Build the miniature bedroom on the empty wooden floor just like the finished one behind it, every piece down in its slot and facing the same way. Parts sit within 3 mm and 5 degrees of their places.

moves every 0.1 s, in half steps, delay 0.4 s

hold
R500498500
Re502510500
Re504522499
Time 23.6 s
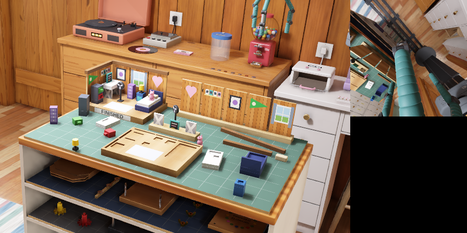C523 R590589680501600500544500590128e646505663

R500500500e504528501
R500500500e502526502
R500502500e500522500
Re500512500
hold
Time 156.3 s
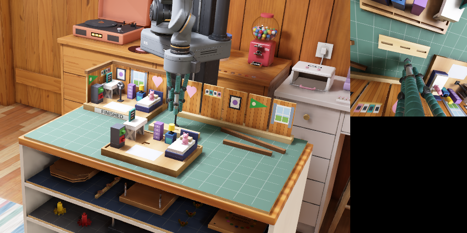C523 R511650631500600500414500449020e507521653

R477432453501484504500
R469440430499476506500
R463456415499470508500
R461472407497468509500
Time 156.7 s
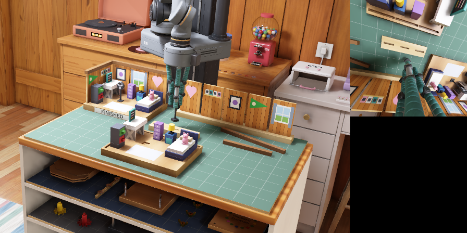C523 R510640629500600500416500446020e504517661

R458478404497468509500
R456480404497468509500
R459490406497466509500
R461506407497468509500
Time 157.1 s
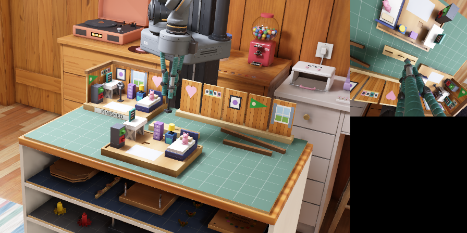C523 R503630612495600500429496430020e501518658

R468534422499474508500
R476558443499480506500
R488560468
R493550485496496501500
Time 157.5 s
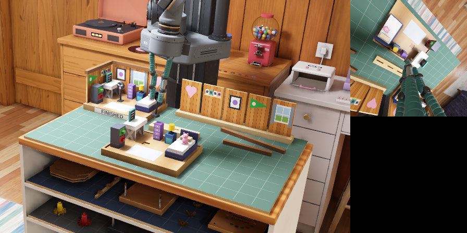C523 R495628591490599498449493414020e498527646

R499536496498498500500
R502526500
R502514500
hold
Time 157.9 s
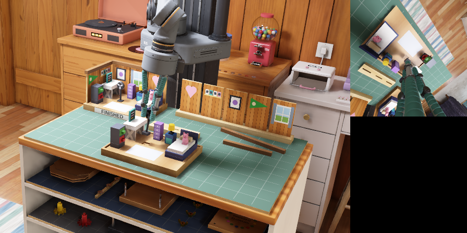C523 R491640583487599497457491410020e497536637

hold
hold
hold
R500504500
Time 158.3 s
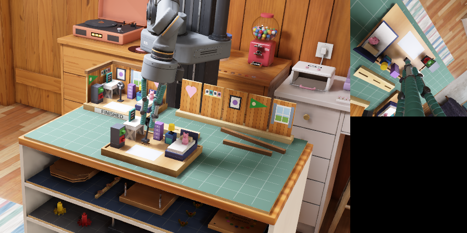C523 R491643583487599497458491410020e498538636

R500508500502500498500
R500510500
R498508498
R500504500
R502500502
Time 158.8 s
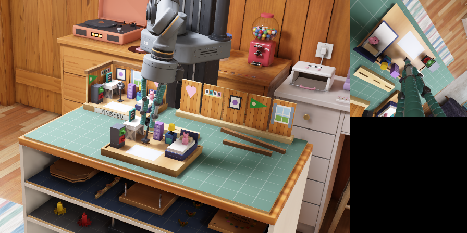C523 R491644583488599497457492410020e497539635

R504500501
R504500501502500498500
R502502500503500495500
R498502498503500491500
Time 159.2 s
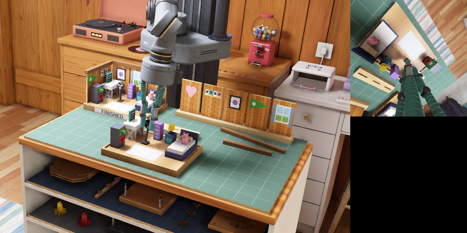C523 R491645583488599497457492410020e497539635

R493506497503500485500
R489506496505500483500
R491508495506500487500
R493506497503500493500
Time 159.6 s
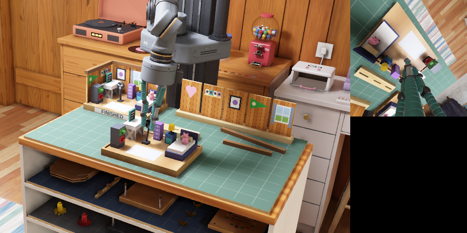C523 R491645583490600499457495410020e496540634

hold
R498502500
R500502500500500500500
hold
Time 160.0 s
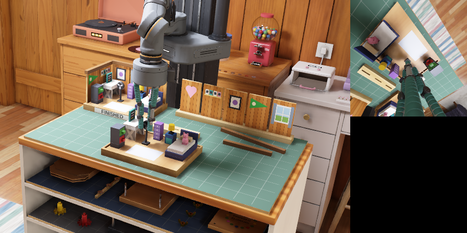C523 R489646582501600502457502410020e490543633

R500502500500500500511
hold
hold
hold
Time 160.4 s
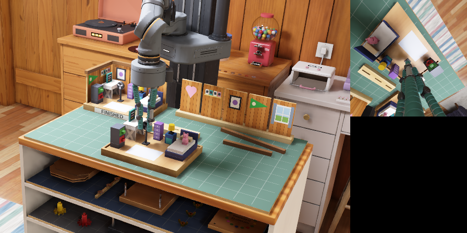C523 R489647582502600502457503410020e490543633

R498498498
R498492500
R500482500
R500466500
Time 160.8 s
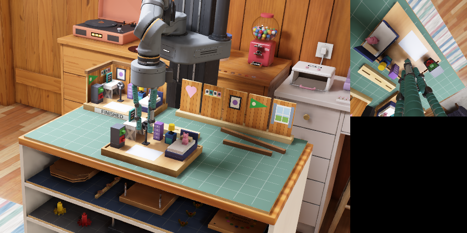C523 R489647582502600502457503410031e490543633

R505452505500502500496
R523444528500514500500
R544446555500524500500
R562458572500532502500
